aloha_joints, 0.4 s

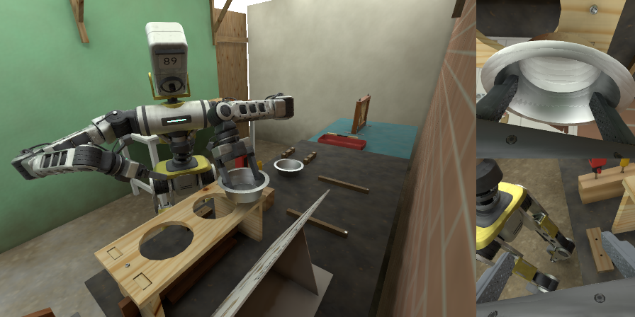R joints 62 60 -59 118 -47 82 -69, 292 -118 217, -45 68 -57, 83 55 1, 110. L joints 100 34 -88 105 -108 95 88, 506 140 233, 44 16 -88, -32 95 1, 90. Torso joints 392. Base. Camera 1041 -51 561, -87 29 -40, 33 94 -4
[1.742, 0.594, -1.540, 1.831, -1.891, 1.655, 1.528, 0.82, 1.090, 1.055, -1.026, 2.052, -0.825, 1.426, -1.212, 1.00, 0.392, 0.000, 0.000, 0.000]

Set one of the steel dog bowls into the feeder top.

[1.727, 0.326, -1.519, 1.606, -1.900, 1.567, 1.353, 0.84, 1.089, 1.056, -1.025, 2.052, -0.824, 1.426, -1.213, 1.00, 0.392, 0.000, 0.000, 0.000]
